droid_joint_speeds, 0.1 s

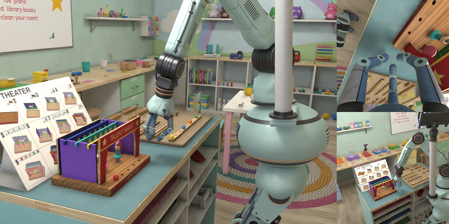R joints -47 32 120 -42 21 79, 334 308 95, 22 -2 -97, 97 11 22, 22, tips 0 -19 147, 16 9 146, -16 10 146. Torso joints 309. Base. Camera -120 1361 476, 35 -90 -25, -93 -36 2

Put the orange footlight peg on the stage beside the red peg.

[0.48, -0.21, 0.43, -0.05, -0.28, -0.20, 0.85, 0.000, 0.000, 0.000, 0.000, 0.000, 0.000, 0.000, 0.000, 0.000, 0.000, 0.000, 0.000, 0.00]
